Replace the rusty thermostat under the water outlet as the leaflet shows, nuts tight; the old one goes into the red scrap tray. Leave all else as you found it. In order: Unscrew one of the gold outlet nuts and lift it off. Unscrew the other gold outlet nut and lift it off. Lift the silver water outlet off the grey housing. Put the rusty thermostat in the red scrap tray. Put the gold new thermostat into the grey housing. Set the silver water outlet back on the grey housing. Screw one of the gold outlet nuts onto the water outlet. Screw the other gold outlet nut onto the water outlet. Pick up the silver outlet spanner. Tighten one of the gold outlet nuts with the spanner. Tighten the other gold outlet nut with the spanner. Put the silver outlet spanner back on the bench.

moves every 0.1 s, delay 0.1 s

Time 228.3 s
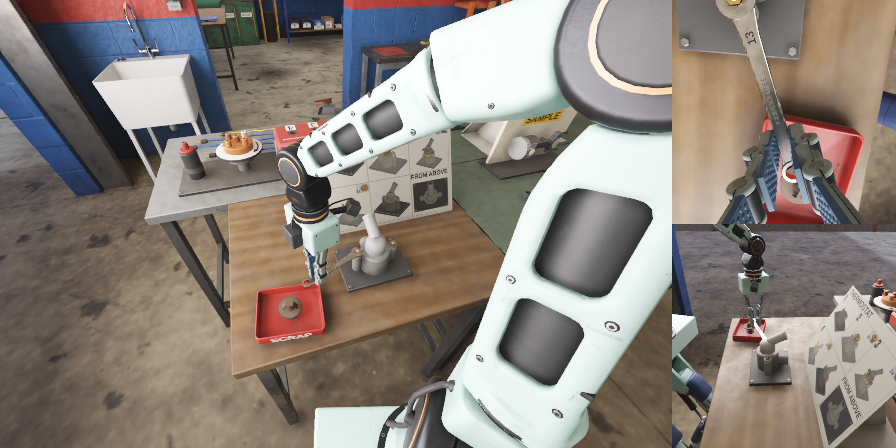C545 R487627340501600499546498411012e543510291

R485500531502530502500e509517534
R488500533502530502500e507517530
R492500535502530502500e503516525
R495501535502530502500e497511518
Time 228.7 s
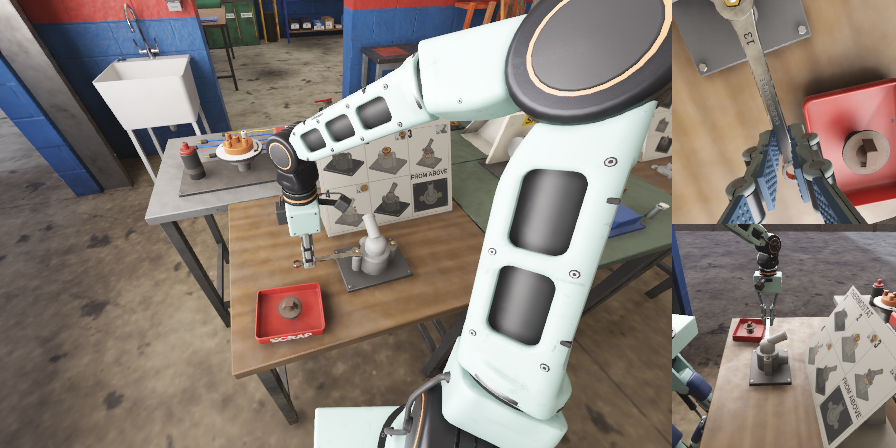C545 R484627350501600498510498401013e545517305

R499501537502530501500e495509515
R502501537503530501500e501512516
R506501537503530501500e503511514
R509500536503529501500e499507509
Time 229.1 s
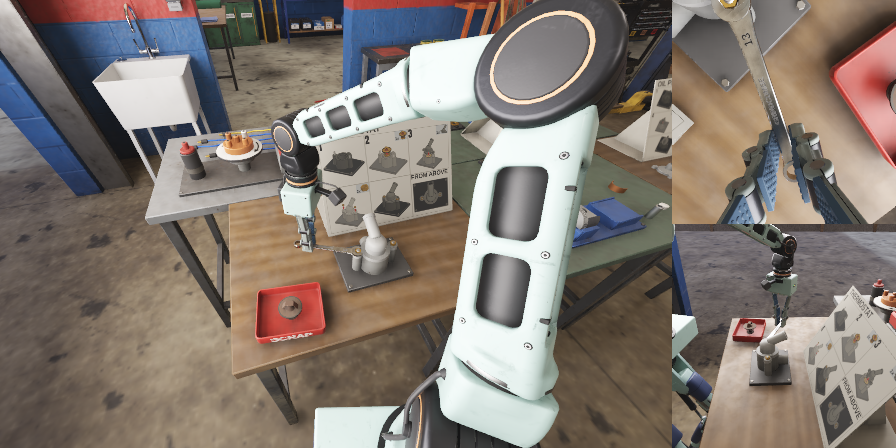C545 R484627362500600497469497405013e545522312

R512500534503528500500e498504506
R514500531504525500500e495500501
R514500526504519500500e492496496
R511500518503511500500
